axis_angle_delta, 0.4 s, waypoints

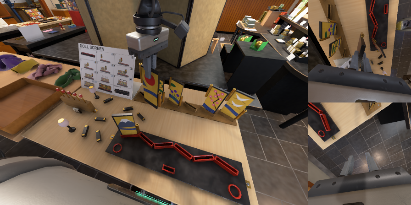R 391 -430 262, 0 0 -100, 94 -34 0, 36. L 406 118 315, 1 0 -100, -90 44 -1, 9. Base. Head 16 48. Camera 116 22 506, 64 18 -74, 28 -96 0

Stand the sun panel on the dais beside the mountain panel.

right position: 0.0 0.0 0.0; rotation: 0.03 -0.99 -0.12 0.1
left position: -9.4 -1.2 1.2; rotation: -0.05 0.28 0.96 1.2; gripper: 0.0
base: 0.0 0.0 0.0
